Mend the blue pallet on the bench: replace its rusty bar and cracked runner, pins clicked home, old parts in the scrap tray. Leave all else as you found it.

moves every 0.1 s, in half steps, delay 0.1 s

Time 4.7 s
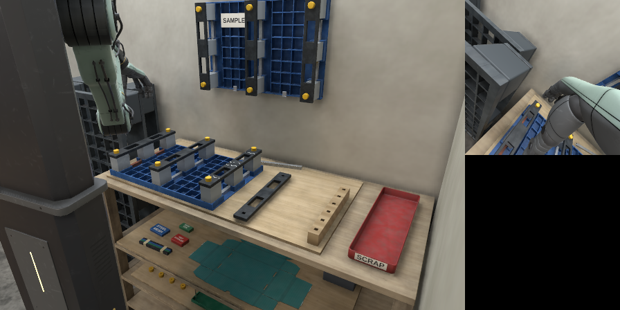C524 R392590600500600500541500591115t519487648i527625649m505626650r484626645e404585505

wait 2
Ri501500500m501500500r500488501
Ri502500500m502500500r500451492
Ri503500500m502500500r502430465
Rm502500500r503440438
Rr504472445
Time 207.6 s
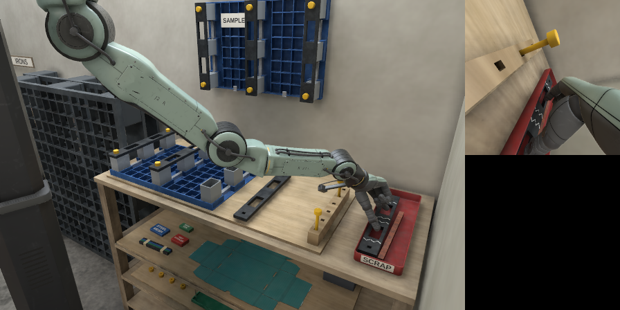C524 R617657468545584470557499582073t519494649i520620650m508552589r487548578e496585443

R498454499i500499500
R500470500
hold
R500498500
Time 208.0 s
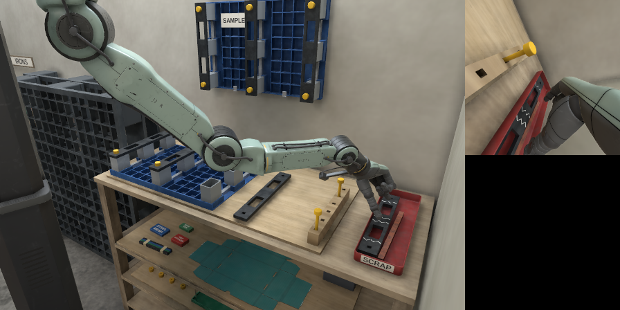C524 R617647468545584470557498582073t519494649i520618650m507552589r487548579e493587443

hold
hold
R500500500
Re502492501
Re504480501
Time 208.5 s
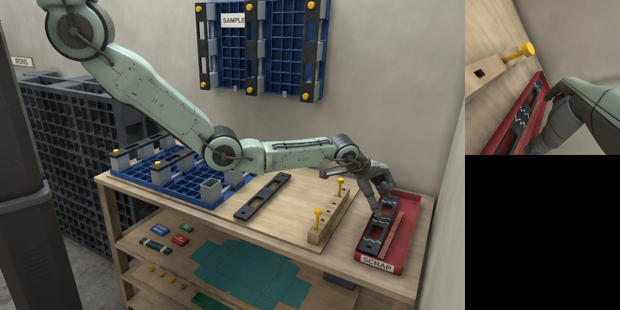C524 R617647468545584470557499582073t519494649i520618650m507552589r487548579e494587443

Re504472501
Re504470501
R500500500
Re502486501
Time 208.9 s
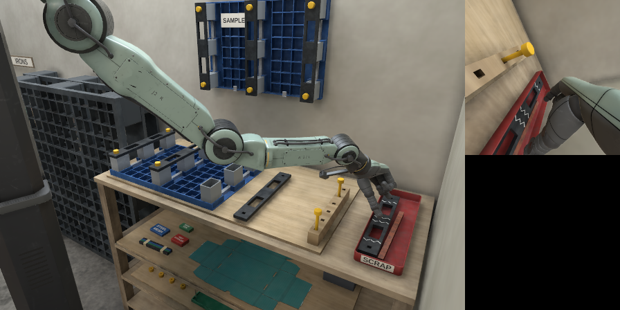C524 R617647468545584470557499582073t519494649i520618650m507552589r487548579e494582443

hold
hold
hold
hold
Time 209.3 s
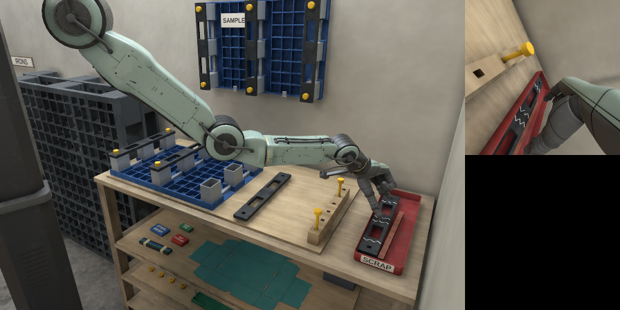C524 R617647468545584470557499582073t519494649i520618650m507552589r487548579e495580443

R500486500
R497470501
R490446503
R481426506501500503500
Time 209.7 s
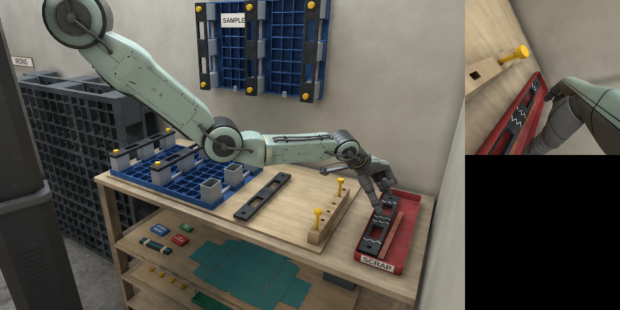C524 R617642468545584470557499582073t519494649i520618650m507552589r487548579e494581443

R464426510504500506500
R447434517504500508500
R428458522505498510500
R410482529508498512500
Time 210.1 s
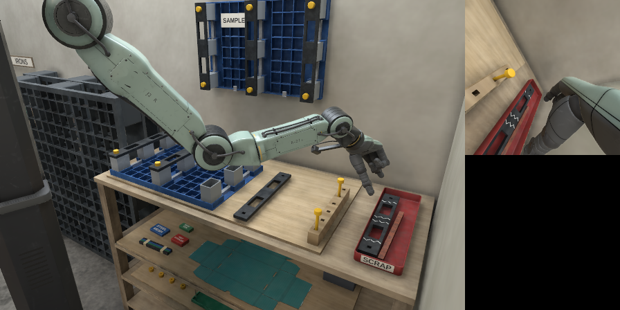C524 R607627471542587473557498582073t519494649i520618650m507552589r487548579e487586443

R402502530508500514500
R402514530508500514500
R403520532508498514500
R402522534507498515500
